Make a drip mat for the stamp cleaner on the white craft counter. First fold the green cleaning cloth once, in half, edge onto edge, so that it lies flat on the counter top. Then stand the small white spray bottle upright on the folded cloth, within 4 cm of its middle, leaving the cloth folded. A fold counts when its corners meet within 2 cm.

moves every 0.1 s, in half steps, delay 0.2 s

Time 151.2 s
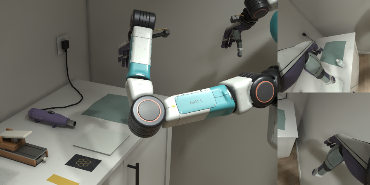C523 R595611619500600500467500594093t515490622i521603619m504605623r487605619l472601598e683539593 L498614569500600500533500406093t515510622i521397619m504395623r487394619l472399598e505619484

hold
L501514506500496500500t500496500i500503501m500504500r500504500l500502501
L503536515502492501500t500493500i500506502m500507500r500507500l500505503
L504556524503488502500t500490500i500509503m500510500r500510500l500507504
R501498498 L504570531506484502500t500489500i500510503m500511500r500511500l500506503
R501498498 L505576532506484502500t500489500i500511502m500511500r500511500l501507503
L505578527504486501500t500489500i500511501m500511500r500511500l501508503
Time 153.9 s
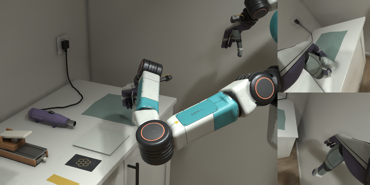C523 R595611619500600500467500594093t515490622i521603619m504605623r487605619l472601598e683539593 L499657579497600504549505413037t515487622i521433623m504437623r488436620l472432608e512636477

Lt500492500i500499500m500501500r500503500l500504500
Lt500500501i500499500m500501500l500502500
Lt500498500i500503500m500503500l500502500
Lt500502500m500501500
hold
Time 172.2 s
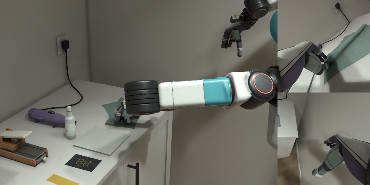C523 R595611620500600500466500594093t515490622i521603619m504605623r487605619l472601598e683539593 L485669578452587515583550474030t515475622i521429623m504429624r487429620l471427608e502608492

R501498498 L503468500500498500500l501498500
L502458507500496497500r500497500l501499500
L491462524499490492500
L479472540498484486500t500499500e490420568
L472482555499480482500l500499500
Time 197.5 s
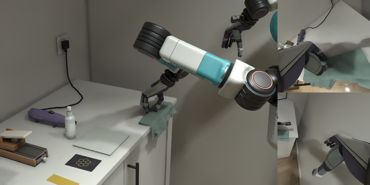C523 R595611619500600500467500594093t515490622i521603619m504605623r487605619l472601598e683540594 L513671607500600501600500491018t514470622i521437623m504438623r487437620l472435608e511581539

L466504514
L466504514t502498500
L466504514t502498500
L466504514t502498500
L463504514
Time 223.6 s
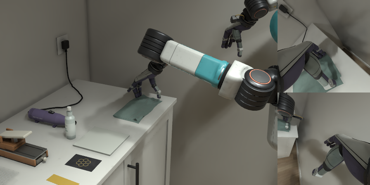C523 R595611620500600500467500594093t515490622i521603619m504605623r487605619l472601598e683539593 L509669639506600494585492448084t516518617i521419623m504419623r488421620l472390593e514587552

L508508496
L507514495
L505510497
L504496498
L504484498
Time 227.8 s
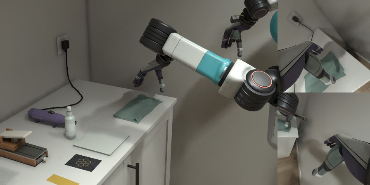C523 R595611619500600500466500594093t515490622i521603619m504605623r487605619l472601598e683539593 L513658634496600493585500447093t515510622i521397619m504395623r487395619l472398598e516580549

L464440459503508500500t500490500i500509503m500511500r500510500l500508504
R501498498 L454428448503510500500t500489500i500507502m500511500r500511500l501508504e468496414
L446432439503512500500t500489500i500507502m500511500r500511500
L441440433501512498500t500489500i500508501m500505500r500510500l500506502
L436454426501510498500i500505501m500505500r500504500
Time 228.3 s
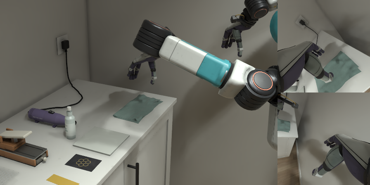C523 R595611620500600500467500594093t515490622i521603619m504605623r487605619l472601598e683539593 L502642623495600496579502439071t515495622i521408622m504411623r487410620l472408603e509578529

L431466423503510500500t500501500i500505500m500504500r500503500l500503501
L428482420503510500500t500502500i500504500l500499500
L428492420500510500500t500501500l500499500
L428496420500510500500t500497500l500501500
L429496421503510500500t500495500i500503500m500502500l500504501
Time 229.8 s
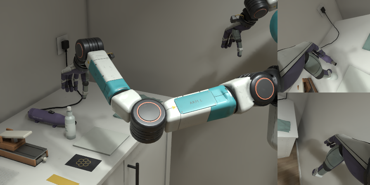C523 R595611620500600500466500594093t515490622i521603619m504605623r487605619l472601598e683539593 L443634558497600504558505419056t515488622i521417623m504417623r488416620l472415606e507622481

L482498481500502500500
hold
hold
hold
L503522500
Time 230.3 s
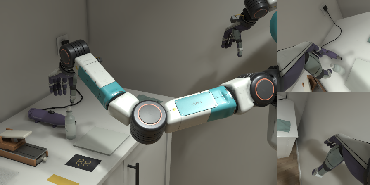C523 R595611620500600500466500594093t515490622i521603619m504605623r487605619l472601598e683539593 L438633553497600505557506418056t515488622i521417623m504417623r488416620l472415606e506622481

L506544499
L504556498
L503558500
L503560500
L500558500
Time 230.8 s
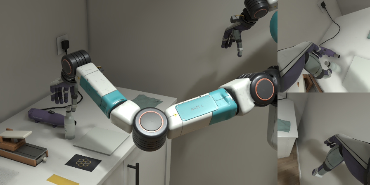C523 R595611620500600500467500594093t515490622i521603619m504605623r487605619l472601598e683539593 L439645553497600504557505418056t515488622i521417623m504417623r488416620l472415606e509629479

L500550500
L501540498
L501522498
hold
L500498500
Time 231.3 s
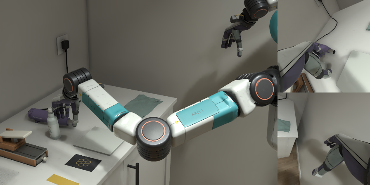C523 R595611619500600500466500594093t515490622i521603619m504605623r487605619l472601598e683539593 L439657552497600504557505418056t515488622i521417623m504417623r488416620l472415606e511634478

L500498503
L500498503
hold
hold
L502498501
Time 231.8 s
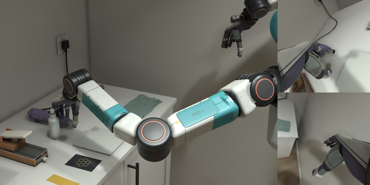C523 R595611620500600500467500594093t515490622i521603619m504605623r487605619l472601598e683539593 L439657553497600505557505418056t515488622i521417623m504417623r488416620l472415606e511634478

R500500497
L502496504
L503494510
L503492512
L504492511
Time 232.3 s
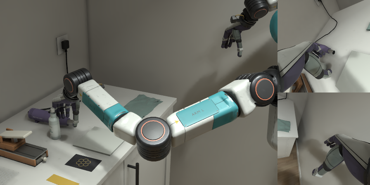C523 R595611619500600500467500594093t515490622i521603619m504605623r487605619l472601598e683539593 L439656554497600504557505418056t515488622i521417623m504417623r488416620l472415606e510633479

L503490510
L503484510
L502468507
L502450504
L502438501e489468507
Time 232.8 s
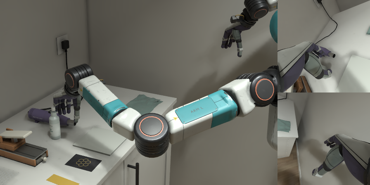C523 R595611619500600500467500594093t515490622i521603619m504605623r487605619l472601598e683539593 L440652557497600504557505418056t515488622i521417623m504417623r488416620l472415606e509630480

L500434500e489464507
L488440496e487462513
L473450489e487456513
L458470482e489456514
R500498500 L446490478e489460517
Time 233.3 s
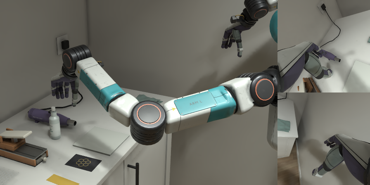C523 R595611619500600500467500594093t515490622i521603619m504605623r487605619l472601598e683539593 L437636556497600505557505418056t515488622i521417623m504417623r488416620l472415606e506620483

R499500502 L446498478
L459500481
L477496490
hold
hold
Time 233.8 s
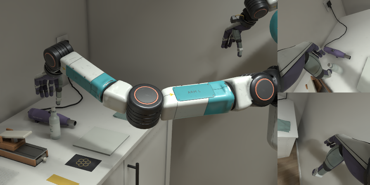C523 R595611620500600500466500594093t515490622i521603619m504605623r487605619l472601598e683539593 L425635552497600505557505418056t515488622i521417623m504417623r488416620l472415606e504611487

hold
L502520501
L502540501
L500552500
L500556500
R500498500 L501558498
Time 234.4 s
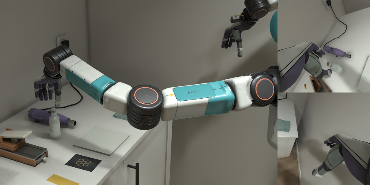C523 R595611620500600500467500594093t515490622i521603619m504605623r487605619l472601598e683539593 L425641552497600504557505418056t515488622i521417623m504417623r488416620l472415606e504615485

L500554500
L500548500
L500538500
L501520498
hold
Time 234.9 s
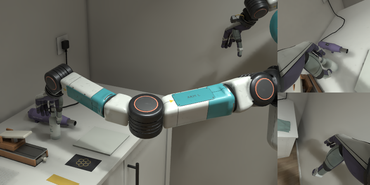C523 R595611620500600500467500594093t515490622i521603619m504605623r487605619l472601598e683539593 L425656552497600504557505418056t515488622i521417623m504417623r488416620l472415606e505620484

hold
hold
Lt500496500i500503500m500503500r500503500l500503501
L501498498t500493500i500507500m500507500r500506500l500507502
Lt500490500i500510500m500510500r500509500l500509502
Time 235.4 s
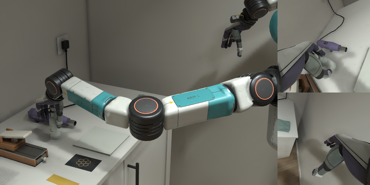C523 R595611620500600500466500594093t515490622i521603619m504605623r487605619l472601598e683539593 L425657552497600504557505418056t515488622i521417623m504417623r488416620l472415606e506620483

R502500501 Lt500490500i500511500m500511500r500511500l500511501
Li500511500m500511500r500512500l500511501
Li500511500m500511500r500512500l500511500
Lt500501500i500505500m500510500r500506500l500507500
R500500500 Lt500498498i500504499m500501499r500506500l500505500
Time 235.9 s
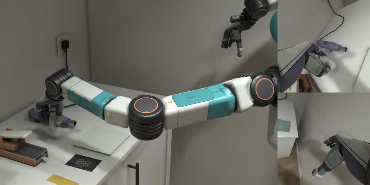C523 R595611619500600500467500594093t515490622i521603619m504605623r487605619l472601598e683539593 L425657552497600504557505418032t515477622i521431623m504431623r488431620l472430608e505620484

L501500496t501490497i500505499m500500499
Lt501484495i500506498
L501484498m500502499
L500460500t501485496i499511498m500506498r500502500l500503500
L500436500t501487497m500507498r500503500
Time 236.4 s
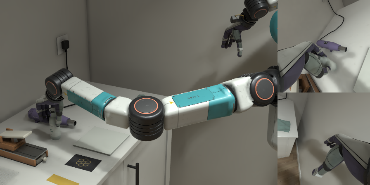C523 R595611620500600500467500594093t515490622i521603619m504605623r487605619l472601598e683539593 L425657552497600504557505418030t515477621i522433623m504432623r488438620l472436608e505620484

L501420498
L506414505t502486497
L517418514
L536434528
L557458547
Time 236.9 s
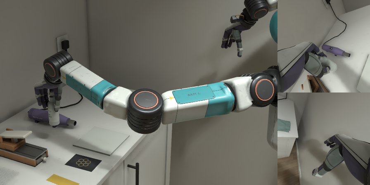C523 R595611619500600500467500594093t515490622i521603619m504605623r487605619l472601598e683539593 L426638553497600505557506418029t515478622i521434623m504434623r488441620l472439608e504613486

L571482559
L577496563
L580500563
L582502564
L579504565
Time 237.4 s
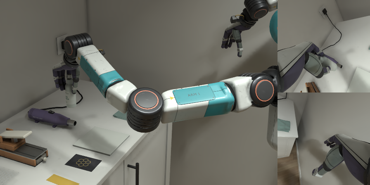C523 R595611619500600500467500594093t515490622i521603619m504605623r487605619l472601598e683539593 L444630567497600504557506418029t515478622i521434623m504434623r488441620l472439608e504615485

L579502565
L580502563
L580504563
L579504565
L579502568
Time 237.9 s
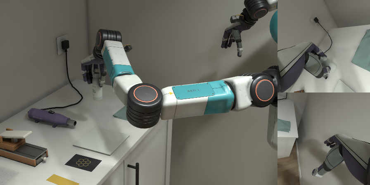C523 R595611620500600500466500594093t515490622i521603619m504605623r487605619l472601598e683539593 L466632585496600504557505418029t515478622i521434623m504434623r488441620l472439608e503609488

L580500566e496440540
L580502566e498444547
L579510565e501446554
L576516562t500484496m501504499
L563532550
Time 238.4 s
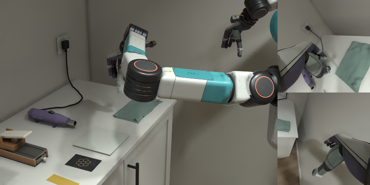C523 R595611619500600500467500594093t515490622i521603619m504605623r487605619l472601598e683539593 L488633604497600504557505418029t515478622i521434623m504434623r488441620l472439608e503592500

L542550533
L522558517
L508552506
L503534500
Lt502485496m500505498
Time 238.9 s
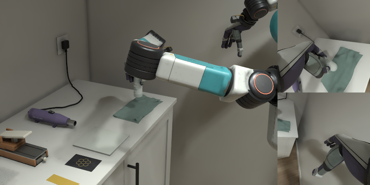C523 R595611620500600500467500594093t515490622i521603619m504605623r487605619l472601598e683539593 L501645614497600504557505418029t514478622i521434623m504433623r488441620l472439608e503587511

hold
L498498499
hold
hold
L501514498
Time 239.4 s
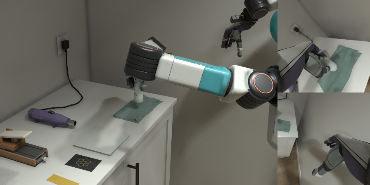C523 R595611620500600500467500594093t515490622i521603619m504605623r487605619l472601598e683539593 L501649614497600505557505418029t514478622i521434623m504434623r488441620l472439608e503588510

R501498498 L501528498
L501528498
R500498500 L502522501
R502500501 L500518503
L502514501t503485496
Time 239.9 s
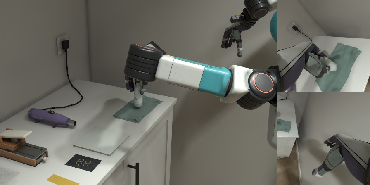C523 R595611619500600500466500594093t515490622i521603619m504605623r487605619l472601598e683539593 L501654614497600504557505418029t514478622i521434623m504434623r488441620l472439608e503589511

L500508500
hold
hold
L501498496
hold
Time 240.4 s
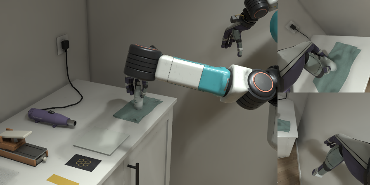C523 R595611620500600500467500594093t515490622i521603619m504605623r487605619l472601598e683539593 L501657614497600504557505418029t516478622i521434623m504434623r488442620l472439608e503589512

hold
Lt501489498i500508499m500504499
Lt500496500i500503500m500501500
Lt500501500i500499500m500499500
Lr500499500l500499500
L500500500m500499500r500498500l500498500
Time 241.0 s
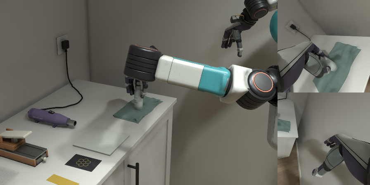C523 R595611619500600500467500594093t515490622i521603619m504605623r487605619l472601598e683539593 L501657614497600505557505418030t515479622i521434623m504434623r488441620l472439608e503589512

Lt500500499i500499500m500499500
Lt500503500i500497500m500497500r500496500l500496500
Lt500506500i500491499m500491500r500492500l500492500
Lt500508500i500487499m500489500r500486500l500487500
Lm500490500l500487499
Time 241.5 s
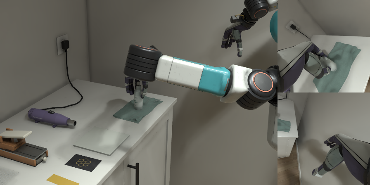C523 R595611619500600500467500594093t515490622i521603619m504605623r487605619l472601598e683539593 L501657614497600505557505418035t515481622i521431624m504431623r488438620l473436608e503589512

Lt500503500i500494500m500494500r500486500l500487498
Lt499499500
L501494498
L501472498
L500448500t500499500
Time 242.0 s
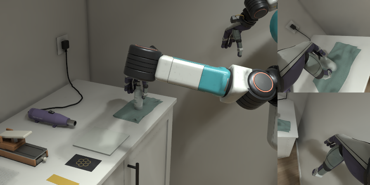C523 R595611619500600500466500594093t515490622i521603619m504605623r487605619l472601598e683539594 L501657614497600504557505418053t515487622i521419623m504419623r487420620l473418606e503589512

R501498498 L501430498
L500424497
L496424489e502494481
L494428475
L493440451
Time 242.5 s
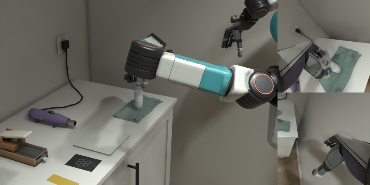C523 R595611620500600500467500594093t515490622i521603619m504605623r487605619l472601598e683539593 L501641614497600505557506418052t515486622i521419623m504419623r487419620l473417606e504586508

L491452437
L490466441
L493476457
L497486478
hold
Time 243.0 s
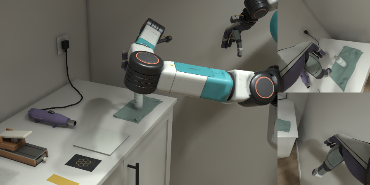C523 R595611619500600500466500594093t515490622i521603619m504605623r487605619l472601598e683539594 L498627600497600505557506418052t515486622i521419623m504419623r487419620l473417606e503594495

hold
L500500500
hold
hold
hold
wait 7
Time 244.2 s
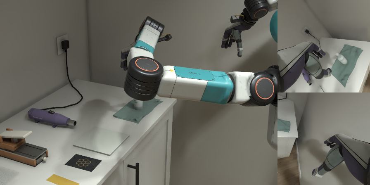C523 R595611620500600500467500594093t515490622i521603619m504605623r487605619l472601598e683539594 L498626599497600504557505418052t515486622i521419623m504419623r487419620l473417606e503595495

hold
hold
L501500498
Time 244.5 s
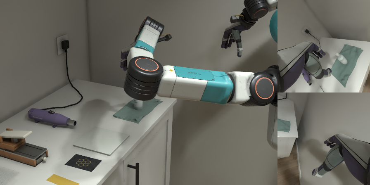C523 R595611619500600500466500594093t515490622i521603619m504605623r487605619l472601598e683539593 L498626598497600504557505418052t515486622i521419623m504419623r487419620l473417606e503595495

L500500503
hold
R501498498
hold
hold
R500500497
hold
hold
R500498500
done
